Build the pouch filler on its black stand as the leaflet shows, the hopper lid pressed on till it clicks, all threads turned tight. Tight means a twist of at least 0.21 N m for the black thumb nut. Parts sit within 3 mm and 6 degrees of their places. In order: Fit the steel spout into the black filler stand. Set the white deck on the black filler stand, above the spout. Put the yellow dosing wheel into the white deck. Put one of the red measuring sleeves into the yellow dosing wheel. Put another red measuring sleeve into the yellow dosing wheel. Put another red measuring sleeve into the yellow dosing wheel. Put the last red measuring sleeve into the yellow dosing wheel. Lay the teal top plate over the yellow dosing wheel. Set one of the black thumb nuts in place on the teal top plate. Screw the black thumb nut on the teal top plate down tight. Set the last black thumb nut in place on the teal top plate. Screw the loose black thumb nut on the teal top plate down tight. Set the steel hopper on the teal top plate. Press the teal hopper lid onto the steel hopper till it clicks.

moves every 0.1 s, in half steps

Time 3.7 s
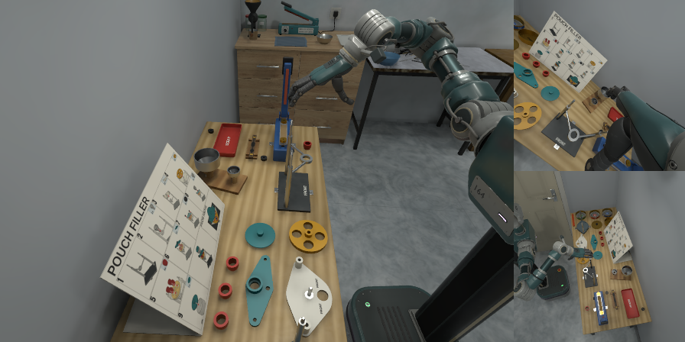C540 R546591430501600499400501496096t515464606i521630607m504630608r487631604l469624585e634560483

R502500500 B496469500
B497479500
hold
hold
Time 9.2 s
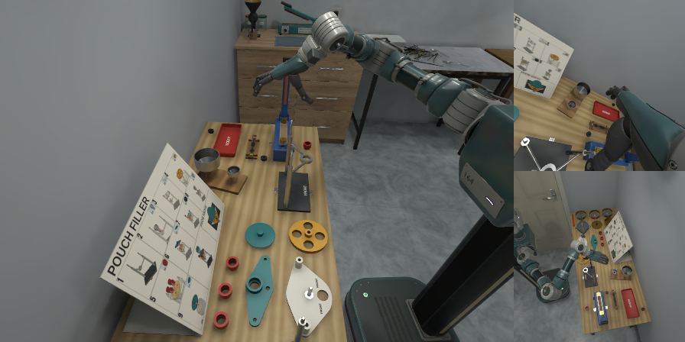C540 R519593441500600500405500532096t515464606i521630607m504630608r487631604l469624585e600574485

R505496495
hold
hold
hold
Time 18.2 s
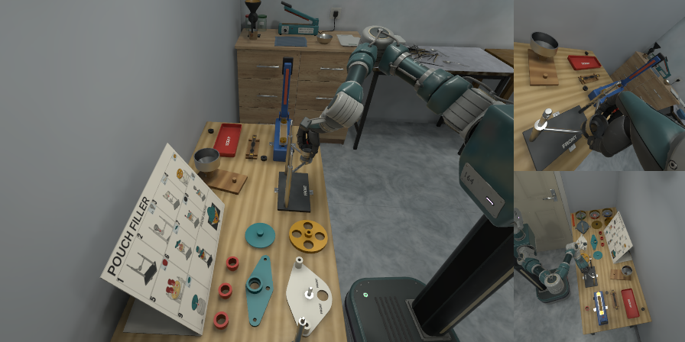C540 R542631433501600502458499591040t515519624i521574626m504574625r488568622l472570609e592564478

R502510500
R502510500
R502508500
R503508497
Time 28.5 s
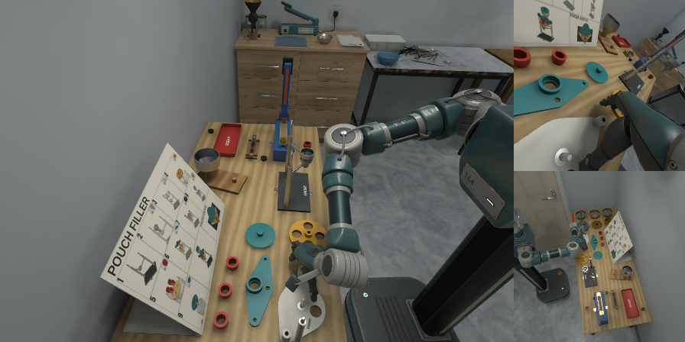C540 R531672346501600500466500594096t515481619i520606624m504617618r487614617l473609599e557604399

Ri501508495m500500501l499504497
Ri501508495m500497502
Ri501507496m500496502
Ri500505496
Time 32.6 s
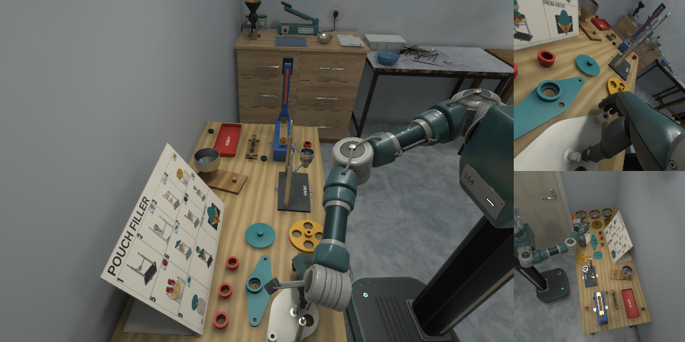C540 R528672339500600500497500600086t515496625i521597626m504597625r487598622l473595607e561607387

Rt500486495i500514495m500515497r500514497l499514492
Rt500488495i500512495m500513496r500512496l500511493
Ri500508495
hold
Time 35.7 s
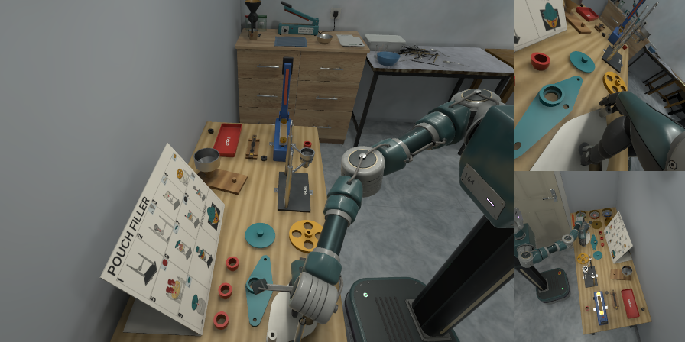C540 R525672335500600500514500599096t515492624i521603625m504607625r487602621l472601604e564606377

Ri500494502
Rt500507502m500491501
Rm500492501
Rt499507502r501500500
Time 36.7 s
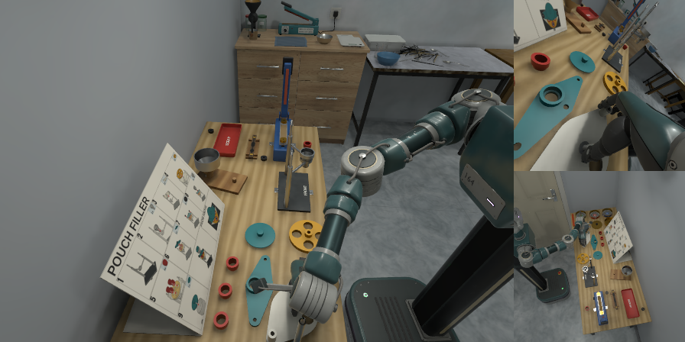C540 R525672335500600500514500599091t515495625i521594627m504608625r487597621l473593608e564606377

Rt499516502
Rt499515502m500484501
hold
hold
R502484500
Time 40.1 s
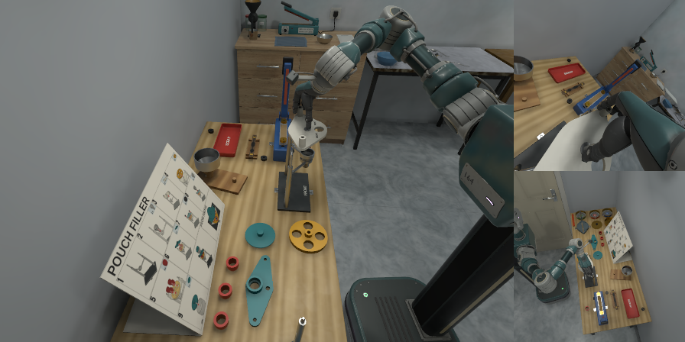C540 R536607444500600501472499596088t515496625i521591628m504607625r487596621l473594607e601551479

hold
R501498498
R497498497500500502500
R495498495
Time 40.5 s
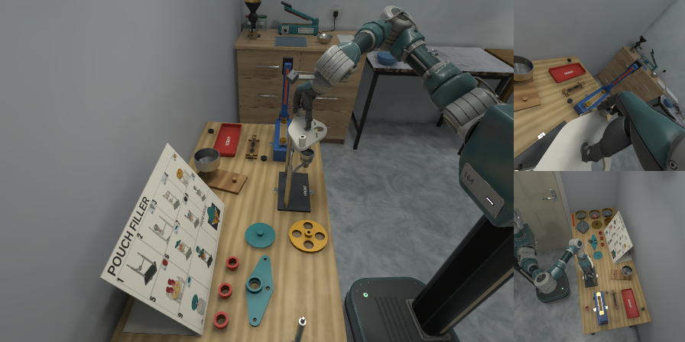C540 R536607444499600500472500596088t515496625i521591628m504607625r487596621l472595607e601551479

R493498496501500504500
R493500496499500504500
R493500496499500504500
R493498496499502504500
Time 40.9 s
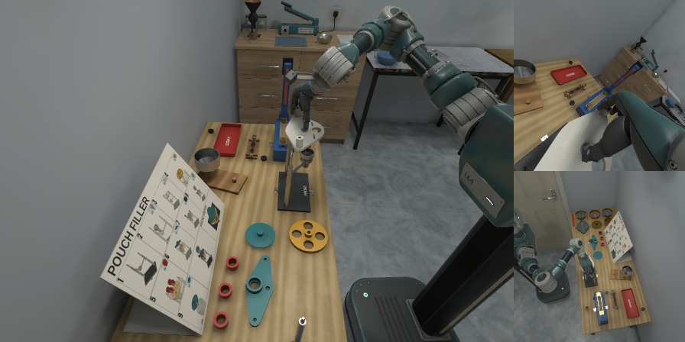C540 R534607444497600500472499596088t515496625i521591628m504607625r487596621l472595607e600551478

R493498496501502504500
R495498495501500504500
R495500495499500504500r500500501
R493500496499500504500
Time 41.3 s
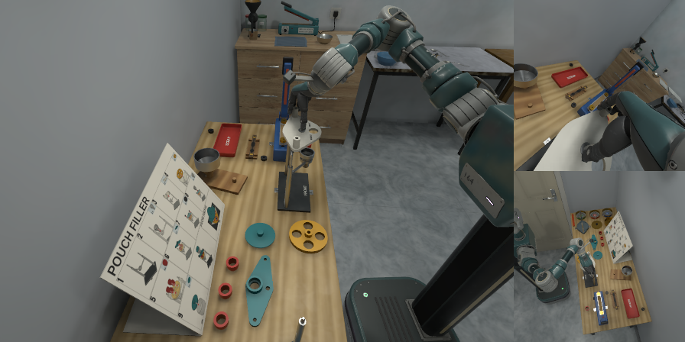C540 R532608443494600500473498596088t515496625i521591628m504607625r487596621l472595607e599551478

R493498496500502506500
R493498496
R497502497
R501506498
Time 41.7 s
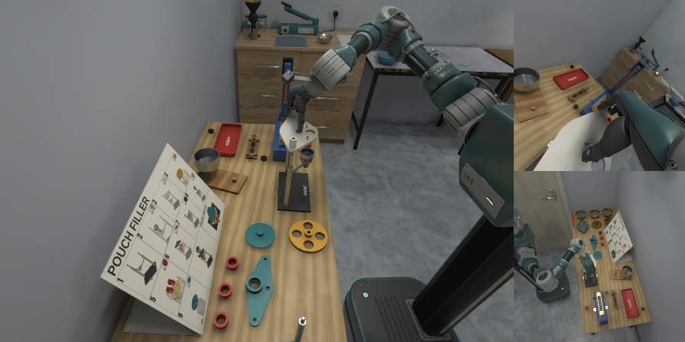C540 R530608443491600500474498596089t515496625i521591628m504607625r487596622l472595607e598551477

R503510497
R501510498
R501510498
R501508498
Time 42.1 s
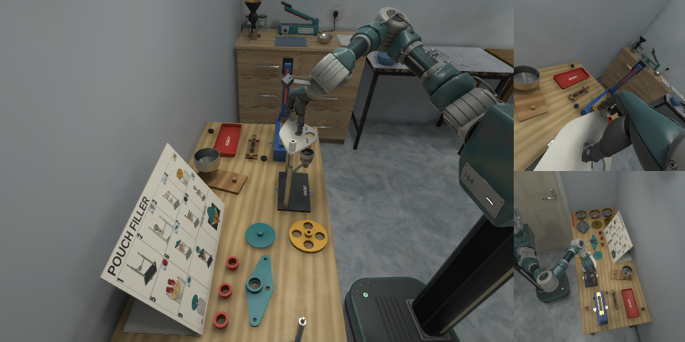C540 R530611443491600500474498596088t515496625i521591628m504607625r487596622l472595607e598552477

R504508499
R504508499
R501508498
R501508498
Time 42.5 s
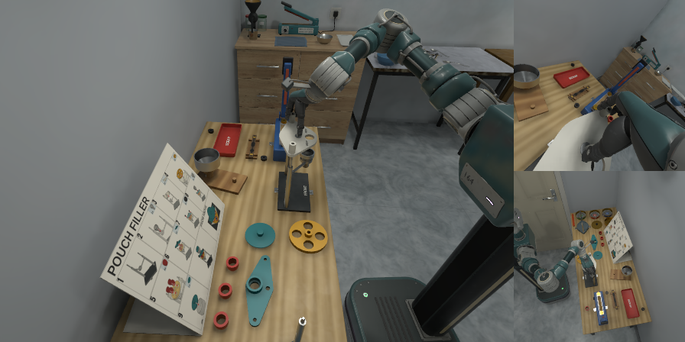C540 R530613443491600500474498596088t515496625i521591628m504607625r487596622l472595607e598553477

R501508498
R503510497
R503510497
R501508498
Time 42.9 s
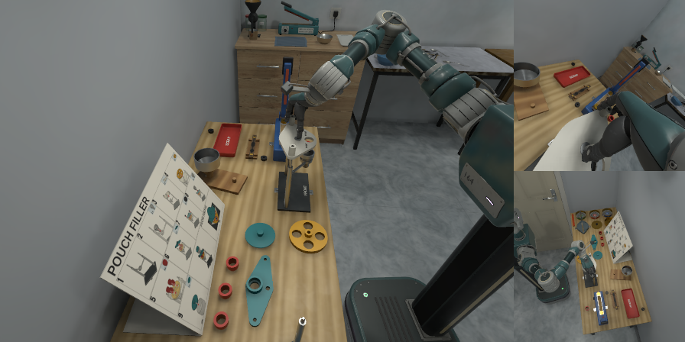C540 R530615443491600500474498596089t515496625i521591628m504607625r487596622l472595607e597554478

R501508498
R501508498e503500503
R503510497e502500501
R501508498e500502502
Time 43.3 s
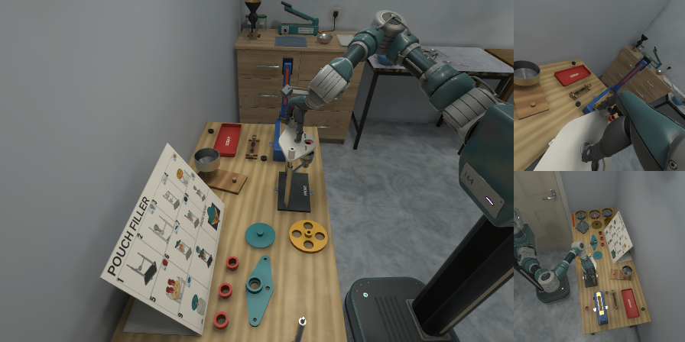C540 R530618443491600500474498596088t515496625i521591628m504607625r487596622l472595607e597554477

R501508498e499506502
R501508498498500500500e501506504
R503510497
R503510497
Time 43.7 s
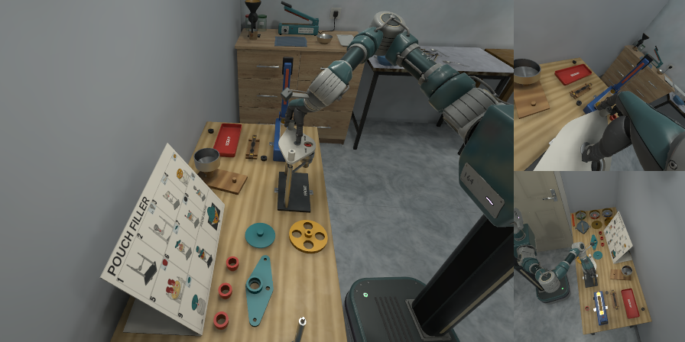C540 R530620443491600499474498596088t515496625i521591628m504607625r487596622l472595607e596555478

R501510498
R501510498
R501508498
R503508497
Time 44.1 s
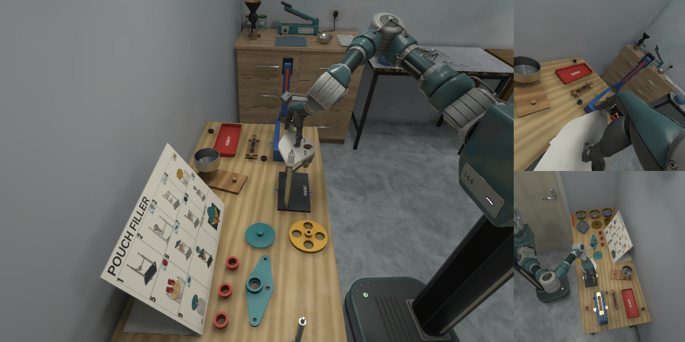C540 R530622443491600499474498596088t515496625i521591628m503607625r487596622l472595607e596556478

R503510497
R501510498
R501510498
R501508498
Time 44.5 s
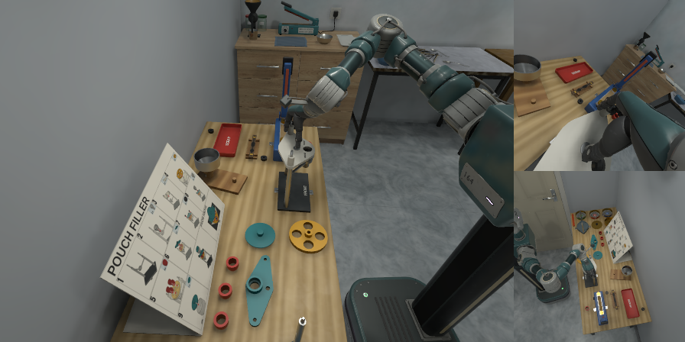C540 R530625443491600499474498596088t515496625i521591628m503608625r487596622l472595607e595556478

hold
hold
R501498498
hold
hold
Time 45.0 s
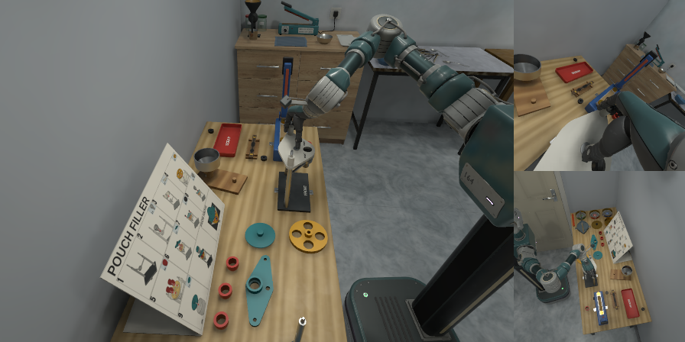C540 R530625443491600499474499596089t515496625i521591628m503608625r487596622l472595607e595557478

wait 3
Rt499506501m500491501l500501500
Rt500499500m500500501l500501500
Ri500501500m500501499r500501500
Rt500499500i500502500m500501499r500502500l500501499
R501500498t500499500i500503500m500501498r500503500l500503499
Rt500498500i500503500m500502499r500504500l500504498
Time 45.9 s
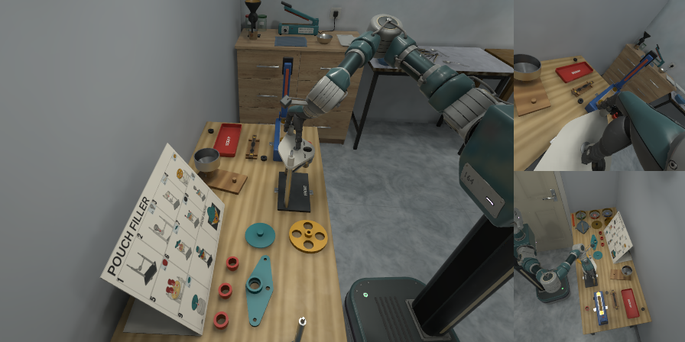C540 R530625443491600499474499597094t515493624i521594628m503610624r487598622l473595607e595557478

Rt500489495i500512495m500508494r501511498l500509495
Rt500481491i500517493m500512492r501518494l500516490
Rt500486493i500515493m501508494r501516493
Rt500494497i500511495m501501499
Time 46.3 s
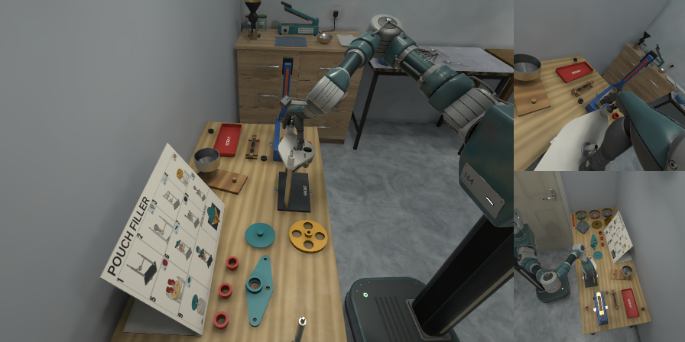C540 R530625443491600499474499596096t515477617i521609621m504621616r487615617l473607601e595557478

Rt500501500i500506497m500497502r500503498
Rt502501500i500504498m500496503
Rt500501500r500499500
Rl499504497
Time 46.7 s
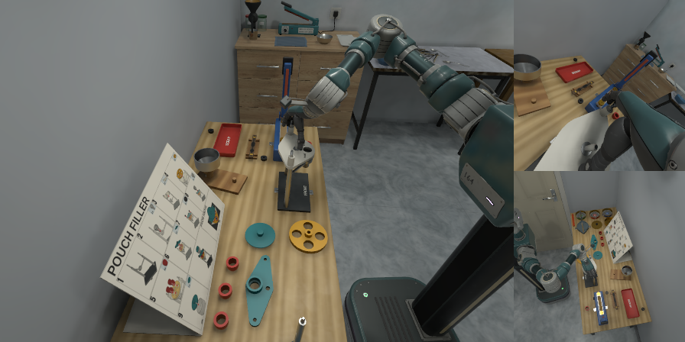C540 R530625443491600499474499596096t516478617i521615618m504617619r488617615l473609599e595557478

R504492499t499500500
R504480499
R503462497l499503498
R501442498
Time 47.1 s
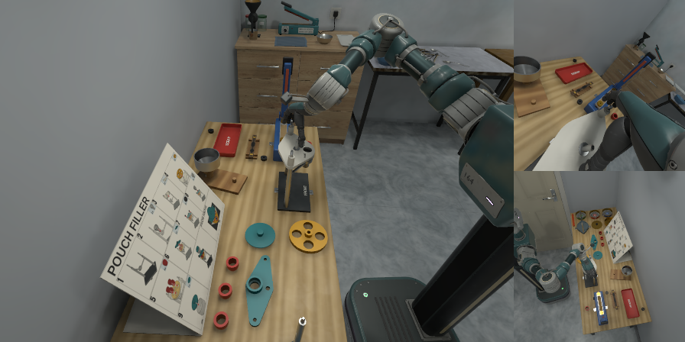C540 R530621443491600499474499596096t515478618i521616618m504617619r488617615l473612597e596556478

R501438498
R503452497
R503472497
R501488498
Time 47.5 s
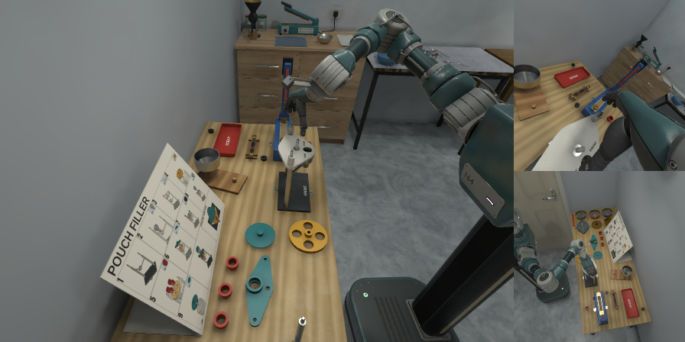C540 R530611443491600499474499596096t515478618i521616618m504617619r488617615l472614595e598553478

hold
hold
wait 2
Rt500502501i501498502m500498501r500491503l500498501
Rt500505504i502494505m501495503r500458501l501479510
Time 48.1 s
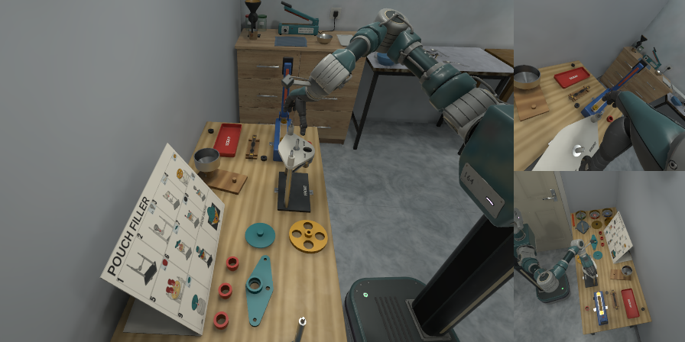C540 R530611443491600499474499596096t515478618i521615618m504616620r488615616l472613596e598553478

Rt500509505i502491506m502492505r501434480l504445505
Rt500508504m502492505r502438456l507431477
Ri501495502r502467456l505451455
Rl503481464
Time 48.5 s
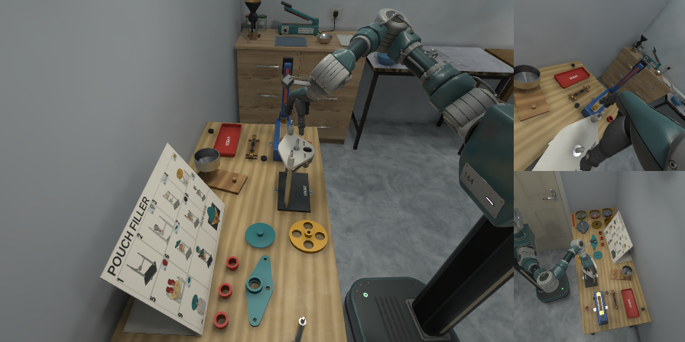C540 R530611443491600499474499596096t515487623i523607624m506607625r489541579l478540578e598553478

Rl501499482
Rr500500498l500500495
R506498492t500506501i500491501m500494500r500500495l500501497
R516500482502498500500t500511501i500486501m500489500
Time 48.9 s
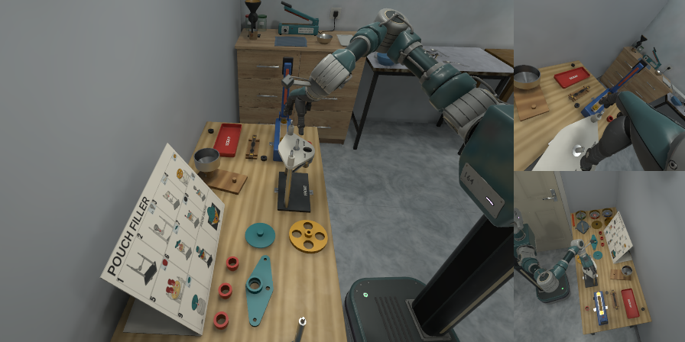C540 R530611443491600499474499596096t515489623i524603625m506605625r490540570l478539561e598553478

R534502463502494500500t500511501i500486501m500488500
R555506439501492498500t501508501i500488500m500488500e496486491
R571508420500490498500t501507500i500488500m500488500e489478480
R580510406499490496500t500506500i500489500m500488500
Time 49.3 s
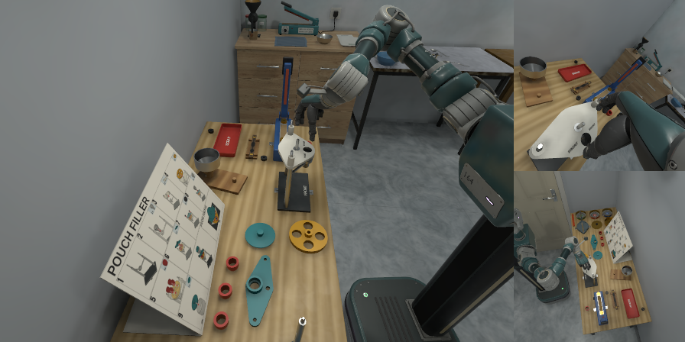C540 R540612432492600500469498595071t515501625i524585626m506589625r490540566l478539560e596550475

R575512395499488496500t500506500i500488500m500488500
R562516384500486494500t500509500i500495500m500488500
R531516375500484494500t500510500i500494500m500495500e427466407
R497516371500484492500t500510500m500495500e423472391
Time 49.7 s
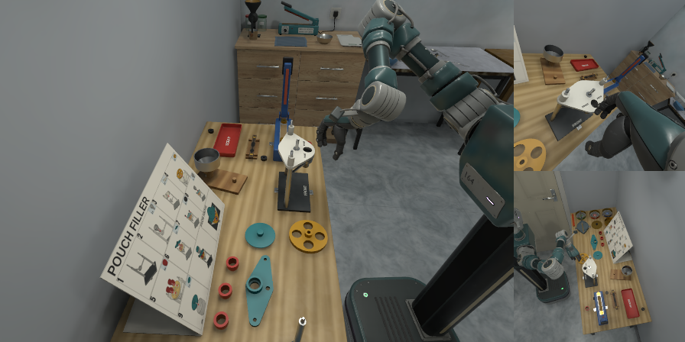C540 R552615409495600500460498592049t515511625i524575626m506575625r490540566l479539560e585543461

R467524376500484494500t500510500e425492389
R453540386500486494500t500503499i500497499m500495499r500500499l500500499e428514394
R454566408499488496500t500501500i500500499m500499500r500501500e436534409
R466594436500492498500t500501500i500499500m500499500r500501500
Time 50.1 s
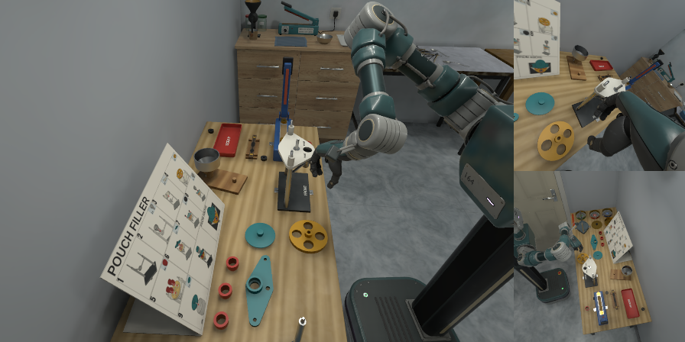C540 R545621388499600501452499588037t515519624i524571625m506572625r490540566l478539559e570544438

R481618466t500508499i500497500m500497499r500500499
R492628485498498500500t500502500i500501501m500501500r500499500l501500501
R499626496t500501500i500502500m500501500
R502616500r500500501
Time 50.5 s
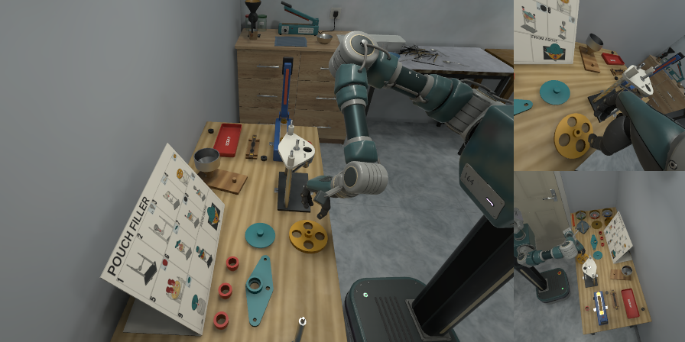C540 R541646382500600500449500586033t515522624i524571625m506571625r490540566l479539559e561559429

R502592500
R501562498
R501534498
hold
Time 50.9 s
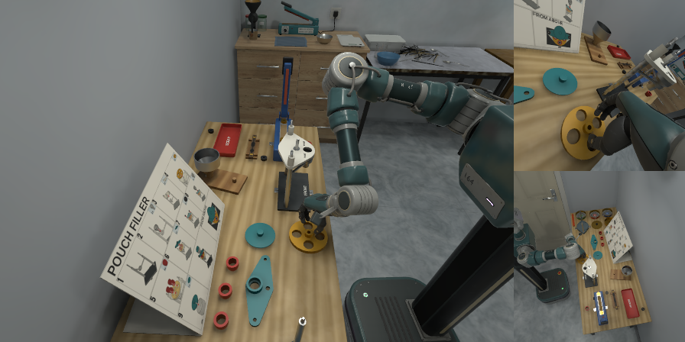C540 R541663382500600500449500586035t515522624i524572625m506572625r490540567l479539560e557569426

hold
R502498500
hold
R502504500
R502512501
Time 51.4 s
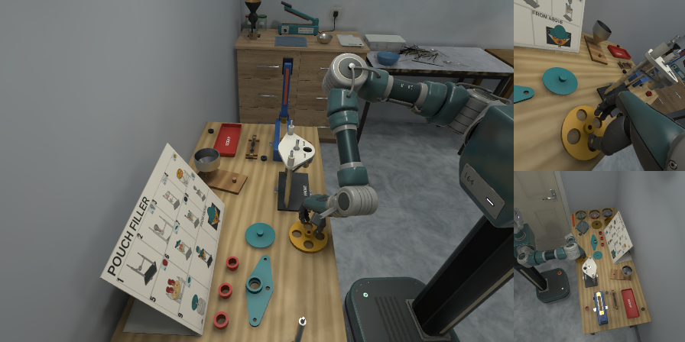C540 R541664382500600500449500586035t515522624i524572625m506572625r490540567l479539560e557569426

R503526503e497512495
R503536503
R502538501
R502532500
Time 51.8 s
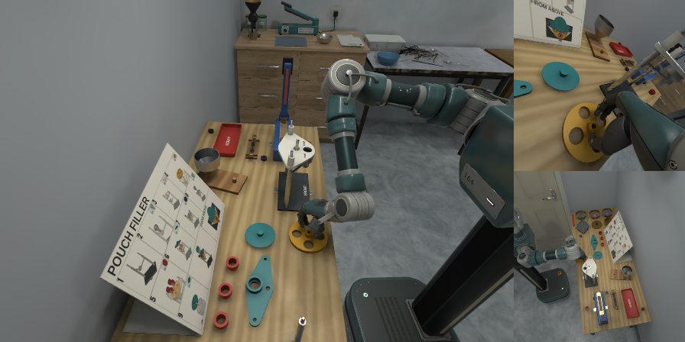C540 R542671383500600500449500586035t515522624i524572625m506572625r490540567l479539560e556573425

R502520500
hold
hold
hold
Rt500505500i500496500m500496500
